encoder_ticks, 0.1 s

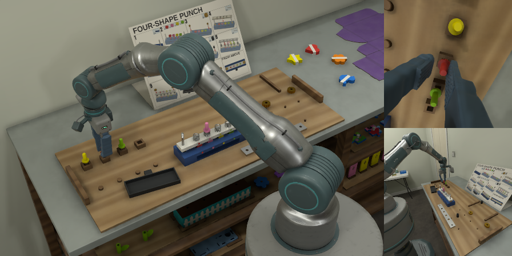R joints -18 51 73 0 56 118, 674 211 57, 0 0 -100, 99 -17 0, 24. Torso joints 191. Base. Camera -482 761 1174, 60 -47 -65, -64 -77 -4
1842,2623,2881,2048,2682,3386,24,191,0,0,2048

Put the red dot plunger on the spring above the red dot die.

1841,2624,2881,2048,2682,3388,0,191,0,0,2048
